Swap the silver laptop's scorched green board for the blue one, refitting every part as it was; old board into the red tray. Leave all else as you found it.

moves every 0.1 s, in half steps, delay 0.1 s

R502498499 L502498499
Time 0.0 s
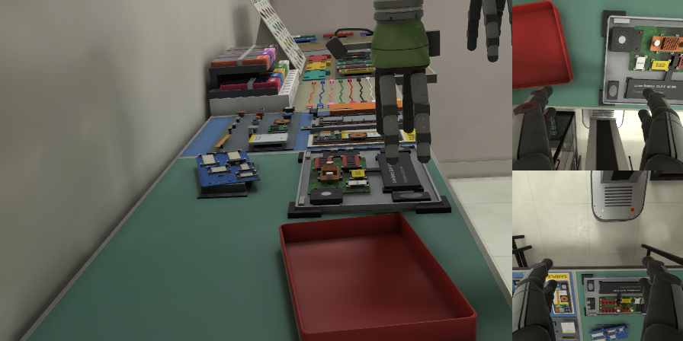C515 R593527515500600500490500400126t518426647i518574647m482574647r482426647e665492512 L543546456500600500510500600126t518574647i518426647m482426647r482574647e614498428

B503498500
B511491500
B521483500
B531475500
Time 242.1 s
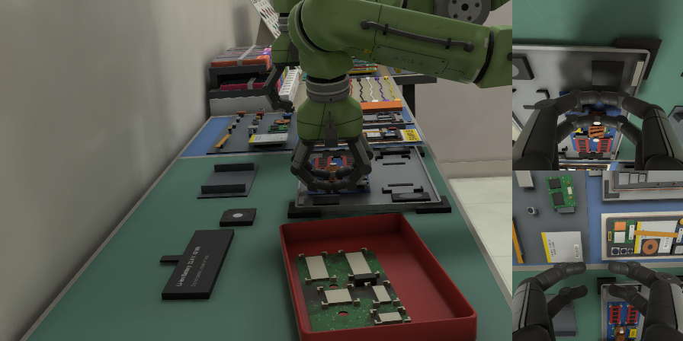C515 R516555553500600500599500489028t519478631i518522631m482522631r482478630e590512554 L523570481502597522401500511000t518509630i518495630m482488630r482511630e597521458

Lr500505500
Lt500503500i500494500
hold
hold
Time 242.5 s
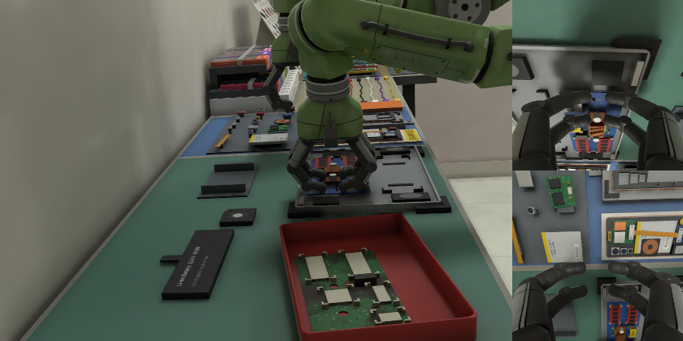C515 R516555553500600500599500489028t519478631i518522631m482522631r482478630e590512554 L523570481502597522401500511017t518517631i518484630m482484630r482517630e597521458

hold
hold
R504500489 L502490499
R506502473 L502480499
R510506448 L502462499496500502500
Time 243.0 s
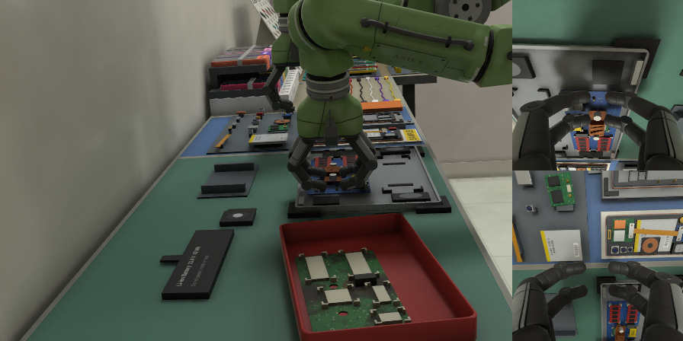C515 R516555552500600500599500489028t519478631i518522631m482522631r482478630e590512554 L523568481502597522401500511018t518517631i518483630m482483630r482517630e597521458

R513510425 L500446500494500501500
R516512406 L497440493492500501500
R518514396 L492444482491500499500
R519514392 L480466465491502499500
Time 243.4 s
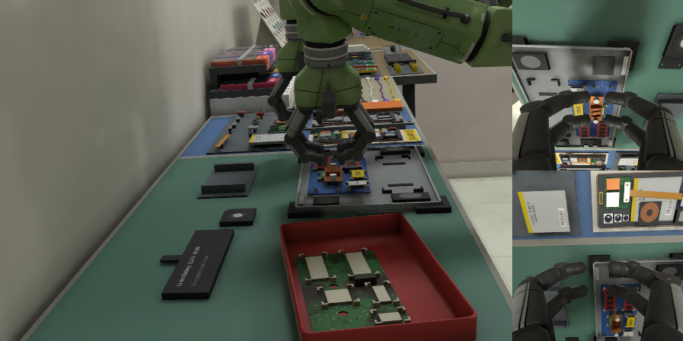C515 R518557534500600501599500489028t519478631i518522631m482522631r482478630e591514550 L522557480501598518401499511018t518517631i518483630m482483630r482517630e595517458

R519516392 L465486450489500500500
R517516393 L447496438487500501500
R518514394 L436498432487500501500
R515514404 L430498428490500502500
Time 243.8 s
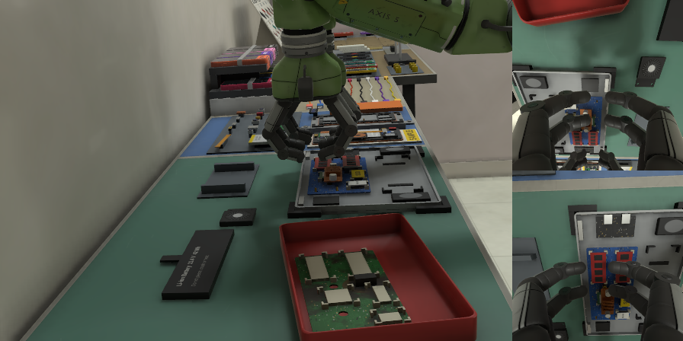C515 R522561511500600501599500489028t519478631i518522631m482522631r482478630e590516543 L513554468502600510401500511018t518517631i518483630m482483630r482517630e588512458

R515514418 L429498431490500502500
R511512445 L434498439490500502500
R507512471 L446498449491500504500
R504508489 L470498471493500503500
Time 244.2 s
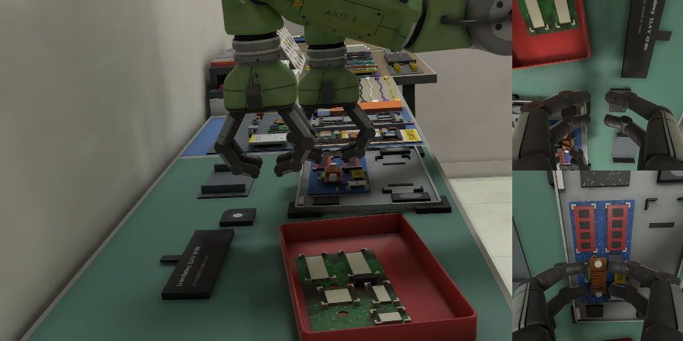C515 R524564495500600501599500489028t519478631i518522631m482522631r482478630e588517536 L498555454501600503401501511018t518517631i518483630m482483630r482517630e574509455

L492498492
hold
hold
hold
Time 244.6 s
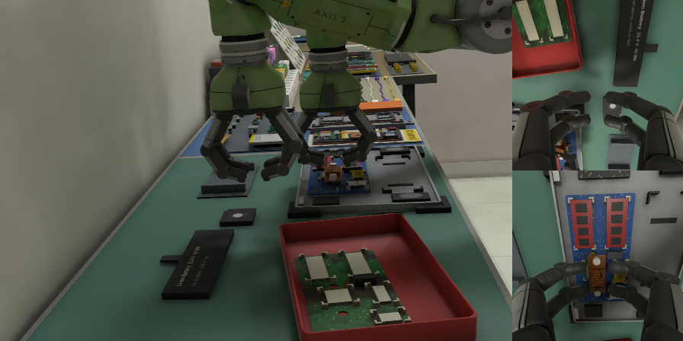C515 R525565495500600500599500489028t519478631i518522631m482522631r482478630e588518536 L495554451500600501401500511018t518517631i518483630m482483630r482517630e571508455

hold
R499498503 L502498504
R500498504
hold
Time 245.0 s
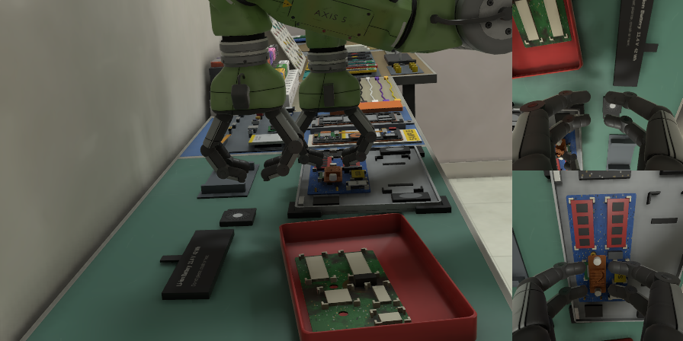C515 R524565495500600500599500489028t519478631i518522631m482522631r482478630e588518536 L495554451500600501401500511018t518517631i518483630m482483630r482517630e571508455

hold
hold
R503506501503502501500 L495500493
R501514502506502499500 L488498488498500501500
R501516502508500499500 L490498491
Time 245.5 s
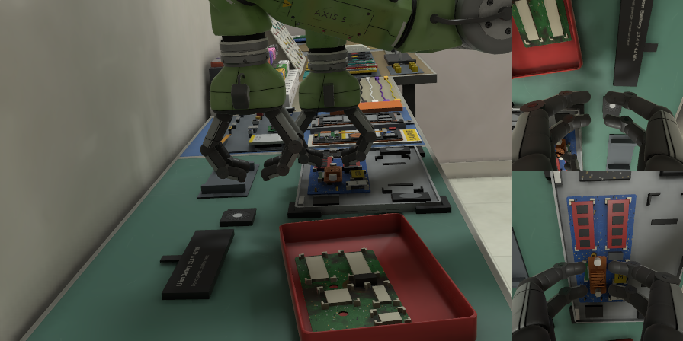C515 R524565495500600501599500488028t519478631i518522631m482522631r482478630e588518536 L495554451500600501401500511018t518517631i518483630m482483630r482517630e570508455

R503514501506500499500
R503508501
hold
hold
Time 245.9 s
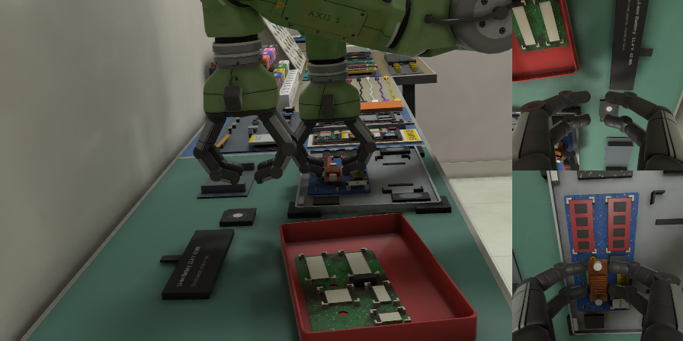C515 R524568495501600505599500488028t519478631i518522631m482522631r482478630e587518535 L493555450500600500401500511018t518517631i518483630m482483630r482517630e569507454

hold
Rt500504500i500497500m500497500r500503500
Rt500506500i500495500m500495500r500505500
Ri500495500m500495500 L503498501
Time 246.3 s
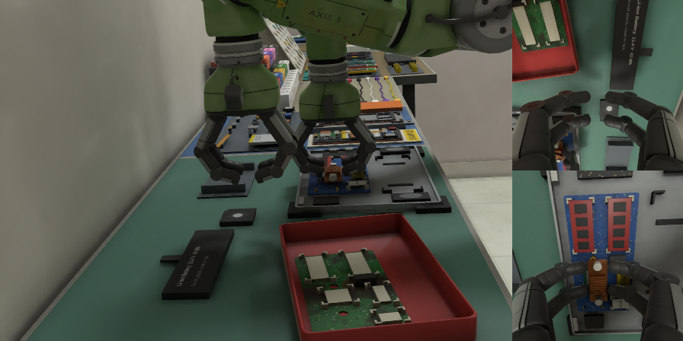C515 R524568495501600505599500488024t519480631i518520631m482521631r482479630e587518535 L493554450500600500401500511018t518517631i518483630m482483630r482517630e569507454

Rt500503500i500495500m500495500r500505500
Rt500502500i500495500m500495500r500505500
Rt500502500i500495500m500500499r500499500
Rt500503500i500495500r500499500
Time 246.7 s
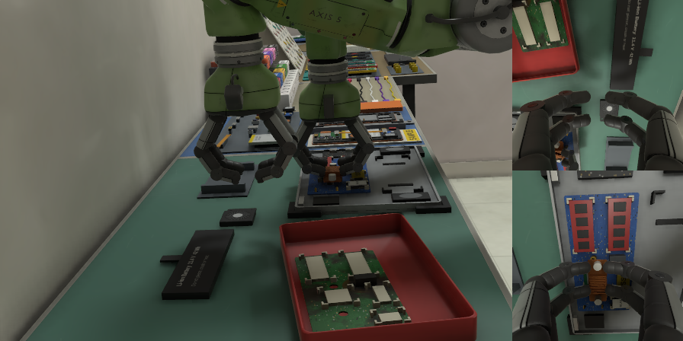C515 R524568495500600505599500488014t519484631i518514631m482517631r482482631e587518535 L493554450500600500401500511018t518517631i518483630m482483630r482517630e569507454

Rt500503500i500495500m500501499
Rt500504500i500495500
Rt500499499i500499499m500499500r500502499
Rt500505496i500490493m500489495r500512494
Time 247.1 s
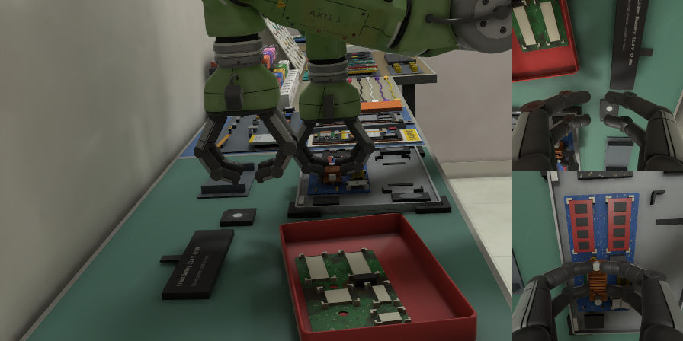C515 R524568495500600505599500488007t519487631i518510631m482519630r482481631e587518535 L493554450500600500401500511018t518517631i518483630m482483630r482517630e569507454

Rt500511491i500481486m500480489r500520488
Rt500516489i500477483m500476484r500524484
Rm500477485r500524485
hold
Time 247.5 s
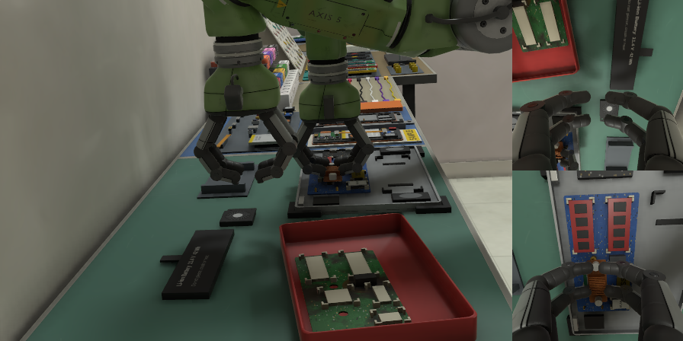C515 R524568495501600505599500488006t519488630i518509629m482516629r482483630e587518535 L493554450500600500401500511018t518517631i518483630m482483630r482517630e569507454

hold
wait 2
R503490501
R503482501
R501480502500502500500
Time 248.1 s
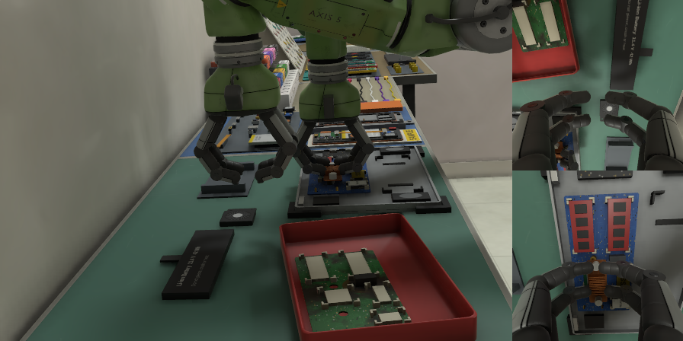C515 R524568495500600505599500488006t519488630i518509630m482516629r482483630e587518535 L493554450500600500401500511018t518517631i518483630m482483630r482517630e569507454

R498482505500506500500
R495490509500514500500
R494496511500520500500
R493498509500516500500
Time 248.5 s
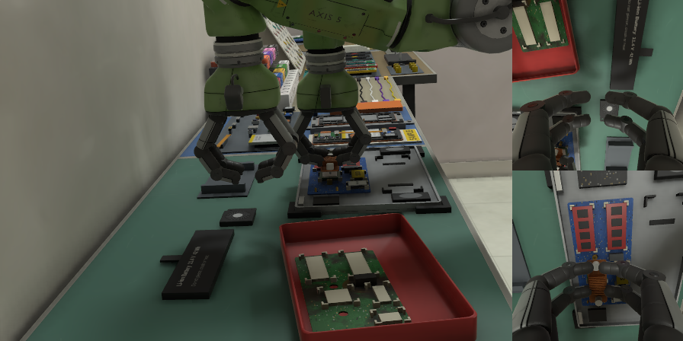C515 R523565496501600505598500483006t519488630i518509630m482516629r482483630e586516535 L493554450500600500401500511018t518517631i518483630m482483630r482517630e569507454

R496498506500512500500
R500498504
hold
hold
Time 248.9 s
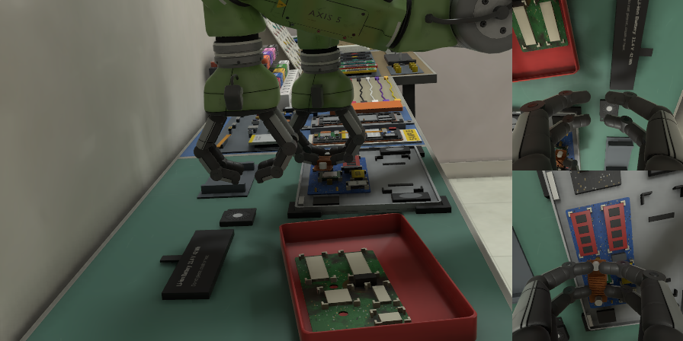C515 R522564497502600505596500474006t519488630i518509630m482516629r482483630e585516535 L493554450500600500401500511018t518517631i518483630m482483630r482517630e569507454

hold
hold
R504506500
R504512500
R504510500
